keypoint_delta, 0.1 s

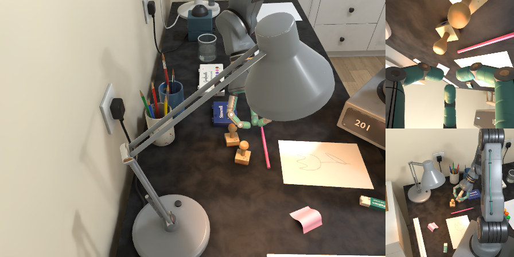R 130 523 543, 16 80 -58, 95 3 31, 21, tips 0 -18 133, 16 10 133, -16 9 132. Camera 624, -3 69 72, 100 5 0

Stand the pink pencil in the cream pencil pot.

R522510515516539572525520568t500500500i500500500m500500500
